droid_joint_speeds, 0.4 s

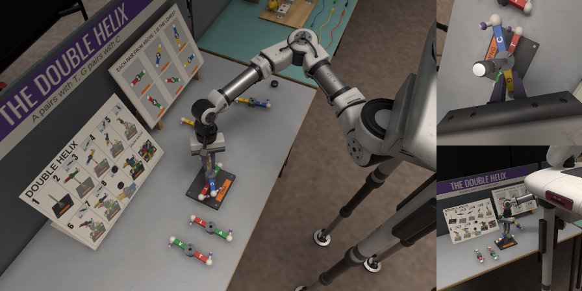R joints 44 100 -103 109 -71 68 -67, 672 125 851, -15 21 -97, 81 59 1, 15. Torso joints 624. Base. Camera 386 611 1803, 26 -50 -83, -89 -45 0

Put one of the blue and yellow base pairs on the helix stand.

[-0.02, -0.04, -0.06, -0.02, -0.05, -0.04, 0.00, 1.00, 0.000, 0.000, 0.000, 0.000]
